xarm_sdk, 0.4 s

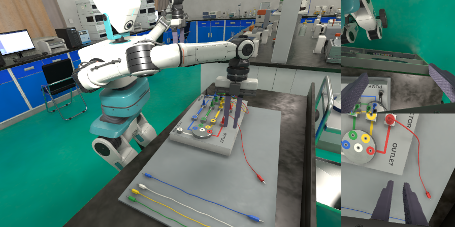R 591 -199 158, -3 -15 -99, 100 -8 -1, 21. L 261 320 305, 0 0 -100, 0 100 0, 128. Base. Camera 583 -778 558, -31 79 -52, 95 31 -8
right.set_servo_cartesian([590.5, -198.5, 158.2, -179.3, 8.7, 85.3])
right.set_gripper_position(138)
left.set_servo_cartesian([260.6, 319.9, 305.5, 180.0, 0.1, -179.9])
left.set_gripper_position(850)
base.move(0.0, 0.0, 0.0)

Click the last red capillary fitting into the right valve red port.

right.set_servo_cartesian([654.7, -248.6, 131.8, -180.1, 27.9, 113.0])
left.set_servo_cartesian([260.5, 319.9, 305.5, 180.0, 0.1, -179.9])
